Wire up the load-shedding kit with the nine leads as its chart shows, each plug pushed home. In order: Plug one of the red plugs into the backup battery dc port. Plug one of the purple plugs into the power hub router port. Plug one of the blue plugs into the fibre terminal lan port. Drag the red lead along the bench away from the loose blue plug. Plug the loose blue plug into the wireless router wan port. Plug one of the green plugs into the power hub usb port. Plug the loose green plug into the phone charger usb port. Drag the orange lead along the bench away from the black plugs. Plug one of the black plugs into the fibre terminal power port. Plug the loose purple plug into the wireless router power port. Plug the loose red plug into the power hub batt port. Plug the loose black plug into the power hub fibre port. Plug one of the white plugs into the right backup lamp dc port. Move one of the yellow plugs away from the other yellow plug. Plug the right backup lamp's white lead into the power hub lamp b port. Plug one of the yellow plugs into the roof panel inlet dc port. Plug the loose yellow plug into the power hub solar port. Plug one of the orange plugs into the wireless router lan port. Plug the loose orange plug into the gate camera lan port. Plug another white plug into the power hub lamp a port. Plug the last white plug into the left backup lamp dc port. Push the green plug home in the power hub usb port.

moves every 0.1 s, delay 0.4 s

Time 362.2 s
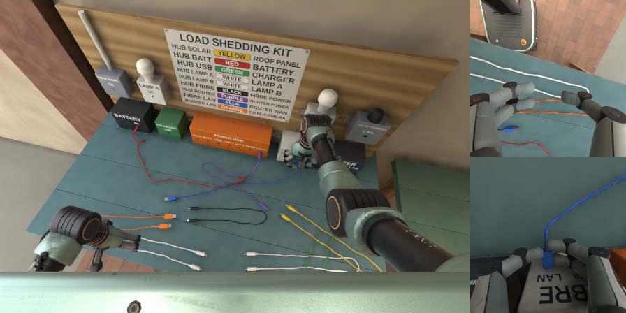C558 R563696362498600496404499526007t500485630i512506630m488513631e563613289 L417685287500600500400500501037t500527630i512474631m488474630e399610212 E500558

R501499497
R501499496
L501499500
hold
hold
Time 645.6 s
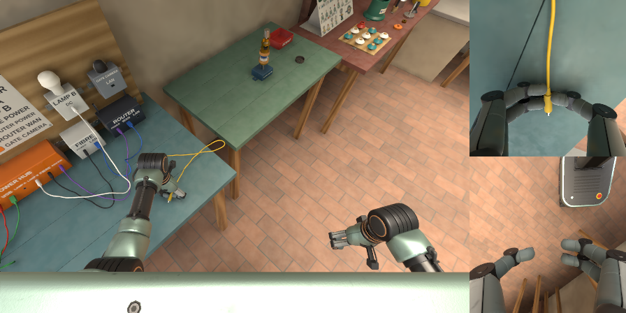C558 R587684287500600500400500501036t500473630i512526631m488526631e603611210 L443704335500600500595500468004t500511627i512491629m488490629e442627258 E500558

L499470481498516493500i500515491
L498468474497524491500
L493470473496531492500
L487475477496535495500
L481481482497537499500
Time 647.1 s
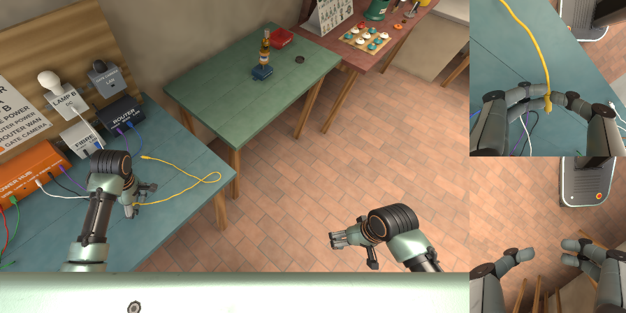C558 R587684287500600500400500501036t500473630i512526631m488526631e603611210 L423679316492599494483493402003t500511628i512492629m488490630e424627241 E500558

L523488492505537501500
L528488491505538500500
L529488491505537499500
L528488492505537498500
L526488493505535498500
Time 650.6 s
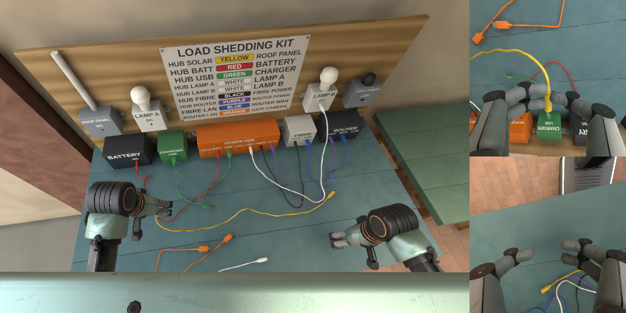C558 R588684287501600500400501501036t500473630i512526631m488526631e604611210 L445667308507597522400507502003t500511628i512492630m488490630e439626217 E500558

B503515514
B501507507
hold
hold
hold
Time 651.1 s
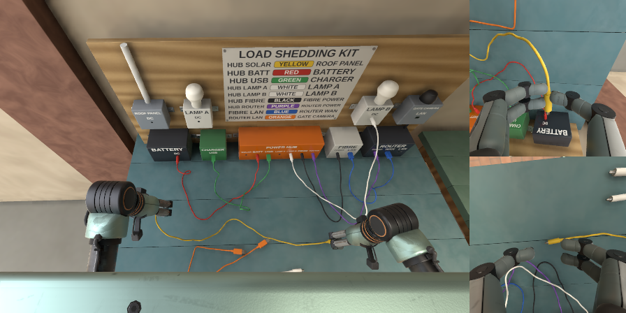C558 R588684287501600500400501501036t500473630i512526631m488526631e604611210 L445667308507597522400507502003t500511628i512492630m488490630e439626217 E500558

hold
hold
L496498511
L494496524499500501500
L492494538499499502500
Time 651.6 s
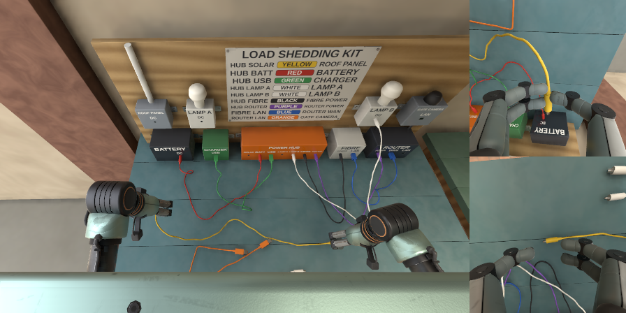C558 R587684287500600500400500501036t500473630i512526631m488526631e602611211 L444667308506597522400506502003t500511628i512492630m488490630e437626218 E500558

L490494547499499502500
L488493551499499502500
L488493551498499503500
L489492549497499502500
L491491547497500502500
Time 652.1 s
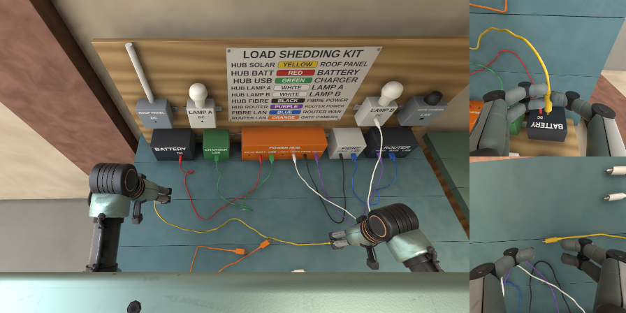C558 R587684287500600500400500501036t500473630i512526631m488526631e603611211 L441665322504598521400504501003t500511628i512492630m488490630e435629234 E500558

L493489544495500502500
L496489540493500501500
L498488537492500500500
L498488535491500500500
L499489529492500500500
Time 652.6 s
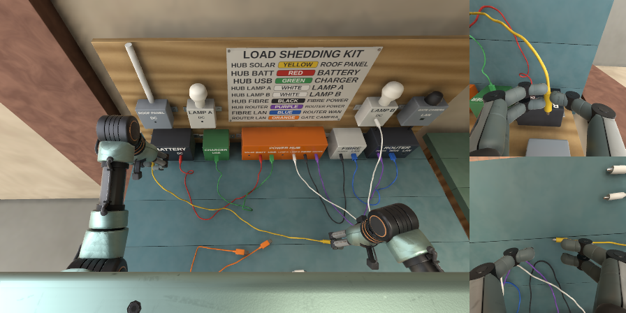C558 R587684287500600500400500501036t500473630i512526631m488526631e603611210 L436661348500599514400500500003t500511628i512492630m488490630e435626263 E500558

L499490523494500500500
L500494512497500500500
L500497503499500500500
hold
hold
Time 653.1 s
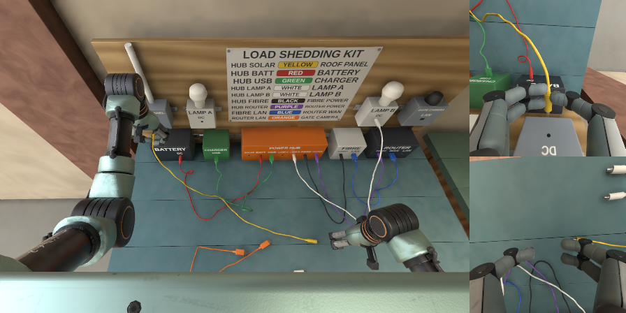C558 R587684287500600500400500501036t500473630i512526631m488526631e603611210 L436656364500600499400500500003t500511628i512492630m488490630e436614287 E500558

L499499499
hold
hold
L498498505500502500500
L496496510500504500500
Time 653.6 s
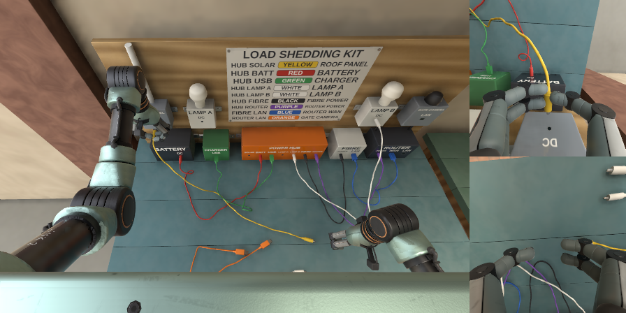C558 R587684287500600500400500501036t500473630i512526631m488526631e603611210 L436656366500600498400500500003t500511628i512492630m488490630e437612289 E500558

L495496512500505500500
L496497511500504500500
L498499508
L499500504
L500500502
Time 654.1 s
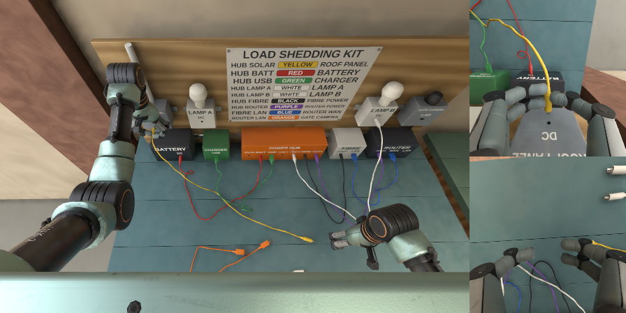C558 R587684287500600500400500501036t500473630i512526631m488526631e603611210 L434655369500600498400500504003t500511628i512492630m488490630e436610292 E500558

L500500502
L499500503
L499499504
L499498507
L499497511501500500500
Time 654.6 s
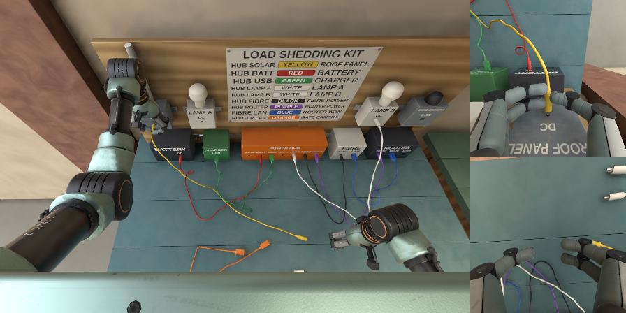C558 R587684287500600500400500501036t500473630i512526631m488526631e603611210 L434655373500600498400500506003t500511628i512492630m488490630e436607295 E500558

L499497514
L499497516
L499497513
hold
hold
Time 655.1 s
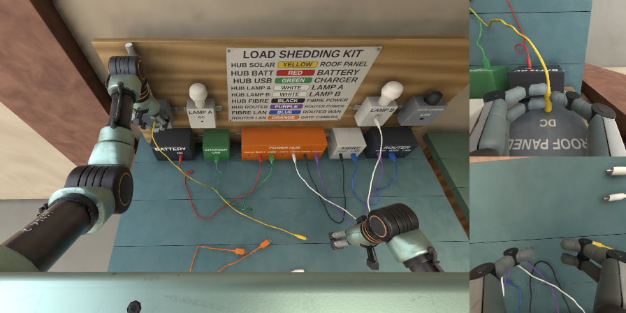C558 R587684287500600501400500501036t500473630i512526631m488526631e603611211 L434655377500600498400500506003t500511628i512492630m488490630e436604300 E500558

hold
L499498504
L499499497
L499499496
hold
hold
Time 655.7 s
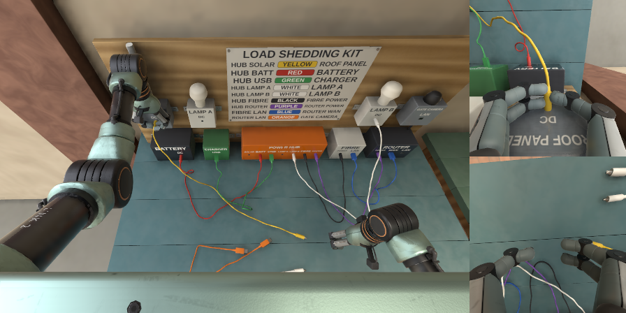C558 R587684288500600501400500501036t500473630i512526631m488526631e603611212 L434655377500600497400500506003t500511629i512492630m488490631e437604300 E500558

hold
hold
hold
R499500497500510500500 L499499499i500515491
R499500494500520500500 Lt500489492i500508494m500510493
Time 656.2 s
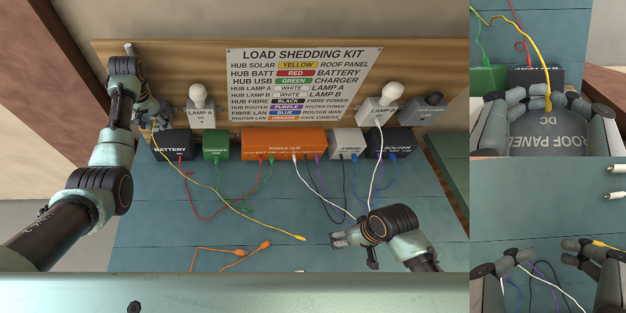C558 R587684287500600500400500501036t500473630i512526631m488526631e603611210 L434655375500600498400500506003t500511629i512492630m488490631e436605296 E500558

R499501492500529500500 Lt500503498i500493499m500495498
R499501492500534500500 L499497497501500500500t500514501i500485501m500485500
R498502491500536500500 L499490493505500500500t500517502i500482502m500484500
R498502491500535500500 L499483488509500499500
R499501492501532500500 L500484476511500499500t500505500i500494500m500495500
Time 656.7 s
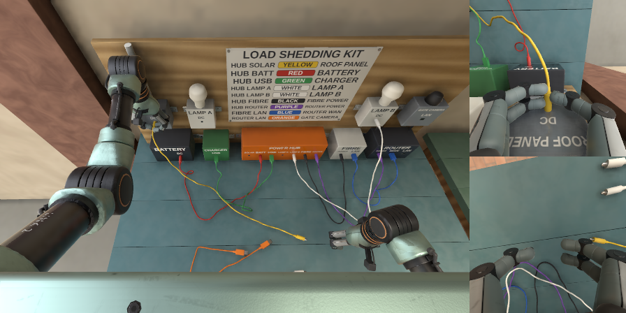C558 R587685285500600500402500520036t500473630i512526631m488526631e603610208 L434655375500600498400500506004t500511628i512492629m488490631e436605297 E500558

R499501492500529500500 L500489466512500499500i500498500
R499501492500530500500 L499495457512500499500
R498501492500532500500 L497500452511500499500
R499502492500535500500 L494507450507499500500
R498502491500536500500 L491515449501499500500
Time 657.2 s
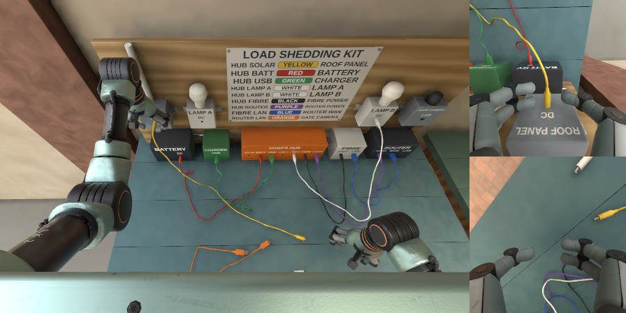C558 R586686281500600500431500573036t500473630i512526631m488526631e603609205 L434650368501599511400500506037t500528629i512474630m488474630e434616283 E500558

R499502491500536500500 L489521452497499500500
R498502492500536500500 L488525453495499500500
R499502492500536500500 L488526453494499500500
R498501492500536500500 L488525453494499500500
R499501491500537500500 L487525452494499500500
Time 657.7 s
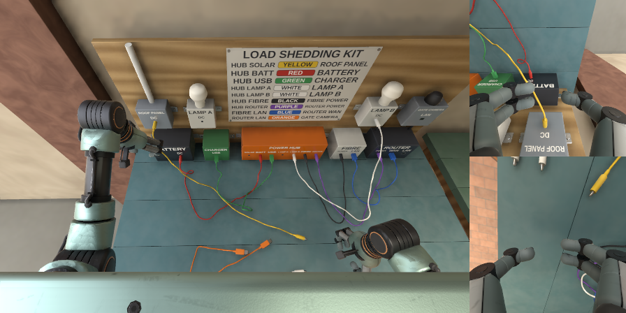C558 R586687278500600500485500599036t500473630i512526631m488526631e603607203 L431653344501597523400500505036t500527629i512474630m488474630e425626255 E500558

R499502491500536500500 L487525453494499500500
R499502492500533500500 L487525453494499500500
R499501494500527500500 L488525453494499500500
R499500495500519499500 L488525454494499500500
R500500497500509499500 L488525455495499500500
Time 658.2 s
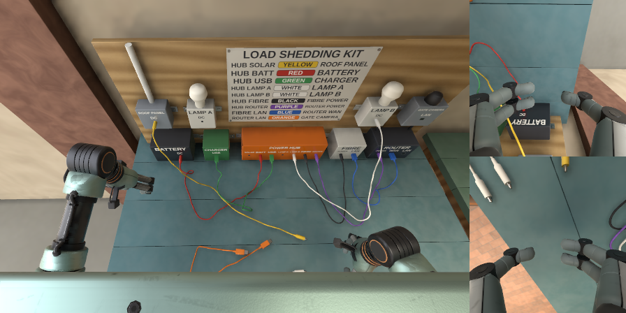C558 R585688274500600500550500587036t500473630i512526631m488526631e603606200 L425667320500599514400500503036t500527629i512474630m488474630e412623232 E500558

R500500499 L489523458495499500500
L491518466496499499500
L494511479497500500500
L497505490498500500500
L500501498
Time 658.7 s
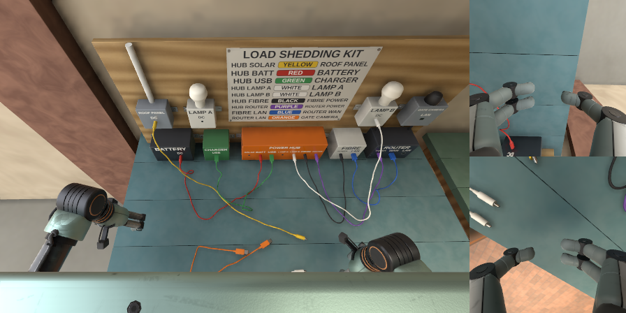C558 R585689272501600500577500564036t500473630i512526631m488526631e602605199 L418680295500600504400500501036t500527629i512474630m488474630e401614215 E500558

hold
hold
hold
hold
R499500500 L501500500
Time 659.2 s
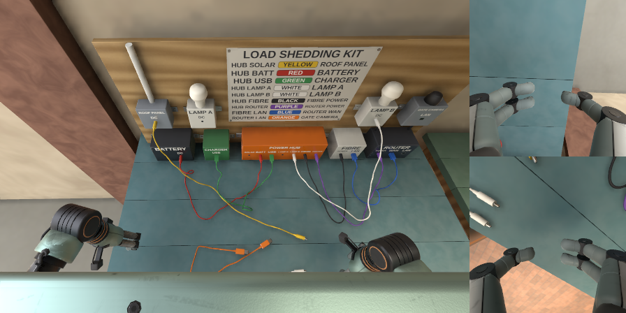C558 R585689272501600500577500564036t500473630i512526631m488526631e602605199 L416685288500600500400500501036t500527629i512474630m488474630e399611212 E500558

R499500501
L501499500
hold
hold
L500500500
B499500507
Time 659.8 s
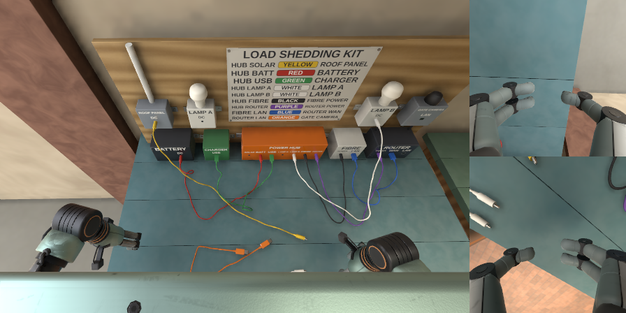C558 R585689272501600500576500564036t500473630i512526631m488526631e601606199 L417685288500600500400500501036t500527629i512474630m488474630e400611212 E500558

B497499519
B495499535
B493498548
B491498560
B489497568
B489497573
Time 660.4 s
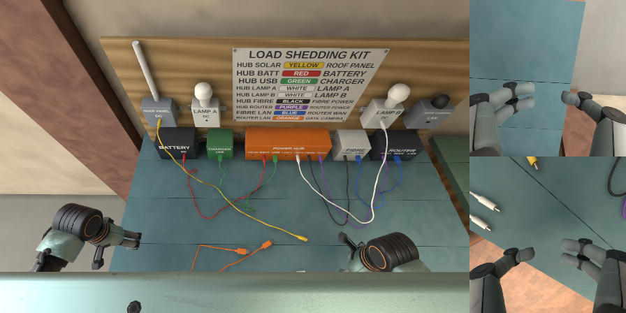C558 R585689272500600500576500564036t500473630i512526631m488526631e601606199 L417685288500600500400500501036t500527629i512474630m488474630e400612212 E500558

B489497575
B489498573
B489498569
B491498559
B493498548
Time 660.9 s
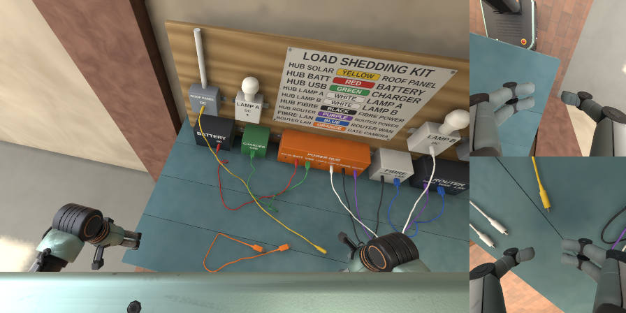C558 R585689272501600500576500564036t500473630i512526631m488526631e602606199 L417685288500600500400500501036t500527629i512474630m488474630e400612212 E500558

B495499536
B497499520
hold
hold
hold
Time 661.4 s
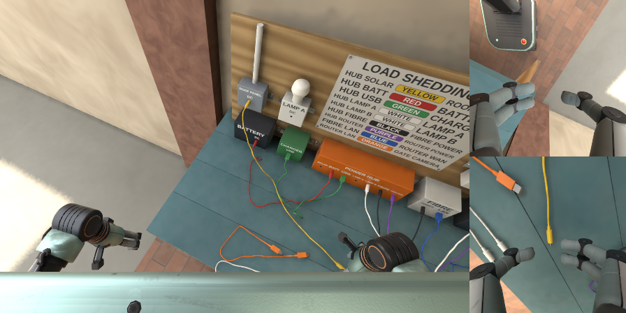C558 R585689272501600500576500564036t500473630i512526631m488526631e601606200 L417685288500600500400500501036t500527629i512474630m488474630e400612212 E500558

hold
hold
R500509499t500503500i500496500m500497500
R501518499500499500500t500505500i500495500m500495500
R502523500i500495500m500495500
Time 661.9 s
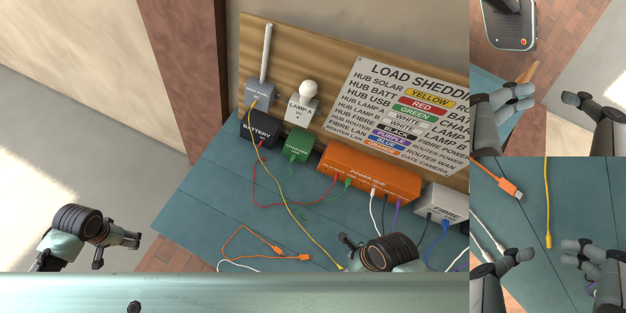C558 R585689272500600500576500564036t500473630i512526631m488526631e601606199 L417685288500600500400500501036t500527629i512474630m488474630e400612212 E500558

R501523501t500503500i500496500m500495500
R501521500t500502500m500497500
R501517500t500498500i500499500m500499500
R500513500t500503498i500496499m500497499
R500510500t500502499i500499500m500499500
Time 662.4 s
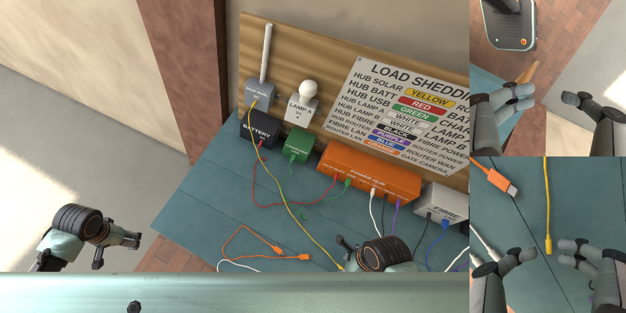C558 R585698272500600499576500565026t500478630i512521631m488521631e595610200 L417685288500600500400500501036t500527629i512474630m488474630e400612212 E500558

R500506499t500504498i500497499m500497499
Rt500500501i500501501m500501501
Ri500502501
R500501499500500501500
Ri500503502m500502502
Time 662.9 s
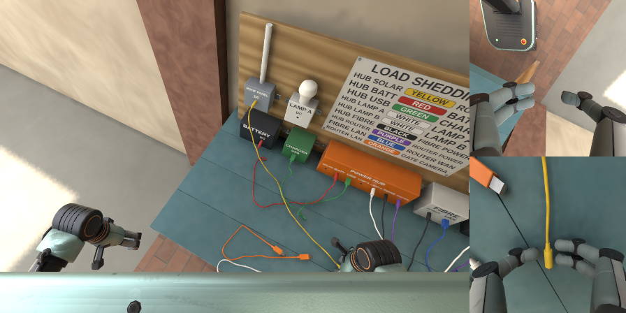C558 R585704272501600500576500565020t500480628i512517630m488518630e591613201 L417685288500600500400500501036t500527629i512474630m488474630e400612212 E500558

hold
Rt500503501i500498501m500497501
Rt500504501i500496501m500496501
Rt500505501
Ri500495500m500495500
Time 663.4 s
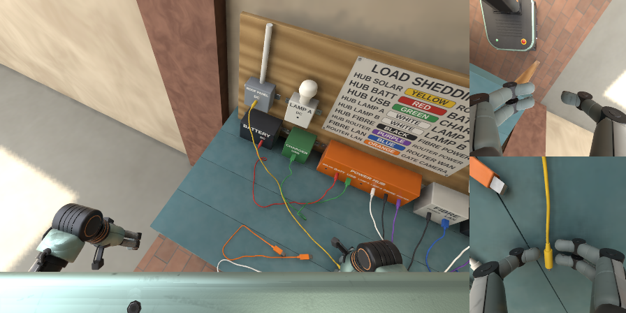C558 R585704272500600500576500565020t500481629i512518630m488518630e592612201 L417685288500600500400500501036t500527629i512474630m488474630e400612212 E500558

Rt500503500i500495500m500495500
Rt500503500i500495500m500495500
Rt500498500i500496500m500500501
Rt500499500i500501500
Rt500506496i500495497m500495497
Rt500514491i500490494m500489494
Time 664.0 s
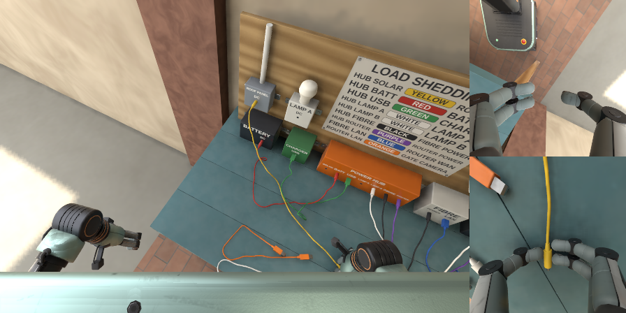C558 R585704272500600500576500565008t500486629i512512630m488512630e592612201 L417685288500600500400500501036t500527629i512474630m488474630e400612212 E500558

R500500499t500519487i500485491m500484491
R500493499t500517489
R500484501500499500500i500486492
R500477506500496500500t500517489i500486492
R498475513499492501500i500485492m500484491
